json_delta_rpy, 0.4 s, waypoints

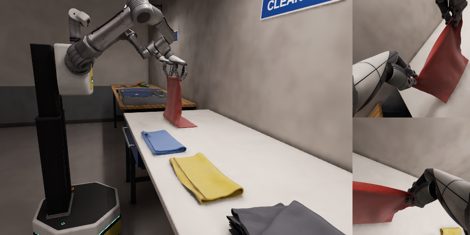R 662 -173 1137, 8 0 -100, 94 -34 8, 0, tips 17 40 135, 24 53 135, 6 54 136, -11 52 131. L 661 69 1138, 8 0 -100, -90 42 -8, 0, tips 17 -41 135, 27 -55 136, 5 -53 136, -11 -51 131. Base. Camera 178 -1455 1227, 33 91 -24, 94 -33 3

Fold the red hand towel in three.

{"right": {"position": {"x": 0.5, "y": -0.3, "z": 0.6}, "thumb": {"thumb_x": 3.7, "thumb_y": 33.3, "thumb_z": -14.8}, "index": {"index_x": -4.0, "index_y": -17.8, "index_z": -7.6}, "middle": {"middle_x": -0.4, "middle_y": -8.5, "middle_z": -4.5}, "ring": {"ring_x": 0.0, "ring_y": 0.4, "ring_z": 0.0}}, "left": {"position": {"x": 0.0, "y": 0.7, "z": 0.5}, "rotation": {"roll": 0.1, "pitch": 0.0, "yaw": 0.0}, "thumb": {"thumb_x": 4.0, "thumb_y": -30.2, "thumb_z": -14.1}, "index": {"index_x": -6.4, "index_y": 18.5, "index_z": -8.2}, "middle": {"middle_x": 1.0, "middle_y": 10.7, "middle_z": -6.1}, "ring": {"ring_x": 0.0, "ring_y": -0.7, "ring_z": 0.0}}, "base": {"forward": 0.1, "left": -0.2, "turn_left": 0.0}}
